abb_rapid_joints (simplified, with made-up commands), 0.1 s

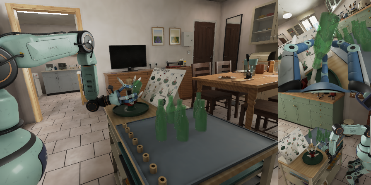R joints -32 62 106 -114 104 -37, 518 97 156, 79 -58 20, -17 -52 -84, 49, tips 0 -39 147, 26 15 146, -25 15 146. Torso joints 232. Base. Camera 70 -529 344, 59 77 -23, 78 -62 -6
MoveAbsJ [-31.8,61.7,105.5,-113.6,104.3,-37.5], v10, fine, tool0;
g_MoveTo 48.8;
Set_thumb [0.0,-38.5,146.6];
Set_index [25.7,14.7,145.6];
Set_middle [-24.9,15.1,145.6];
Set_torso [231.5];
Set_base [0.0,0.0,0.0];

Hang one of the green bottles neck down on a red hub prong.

MoveAbsJ [-32.5,63.6,102.8,-113.1,104.2,-38.3], v150, fine, tool0;
g_MoveTo 33.6;
Set_thumb [0.0,-23.0,142.5];
Set_index [25.6,5.0,144.0];
Set_middle [-19.8,2.8,142.2];
